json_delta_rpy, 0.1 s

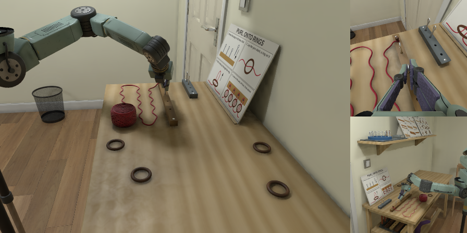R 773 -98 68, 47 46 -75, 70 -71 0, 5. Base. Camera 221 -908 462, 53 70 -49, 81 -59 4

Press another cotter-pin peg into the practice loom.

{"arm": {"grip": 0.00}}
